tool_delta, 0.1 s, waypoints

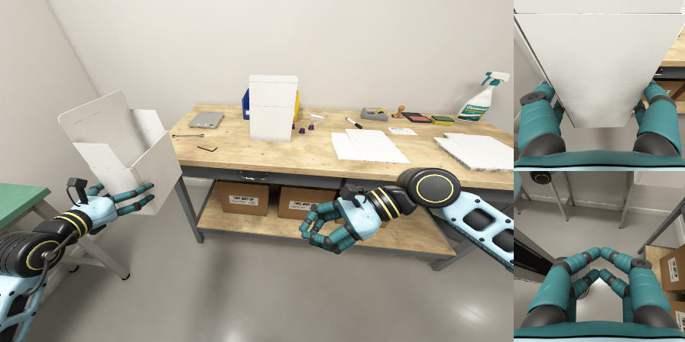R 116 355 206, -79 61 -6, -8 0 100, 0, tips 19 -5 130, 19 8 131, -19 7 130, -19 -7 130. L -362 365 348, 10 31 95, 99 0 -11, 111, tips 19 64 132, 19 -63 132, -19 -58 132, -19 59 132. Base. Head 0 40. Camera 496, 0 64 76, 100 0 0

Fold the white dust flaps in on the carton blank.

R501500501499500501501t500501499i500497499m500496499r500504499 L500499500500500500485t500495502i500510503m500521503r500478503 B519487494 E497500
